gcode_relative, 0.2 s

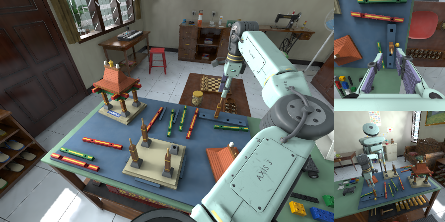R 775 -304 205, -1 1 -100, 95 -31 -1, 34. Base. Camera 240 -5 567, 75 -4 -66, -6 -100 0

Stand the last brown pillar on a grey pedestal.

G91 G1 X3.1 Y-2.8 Z-10.4
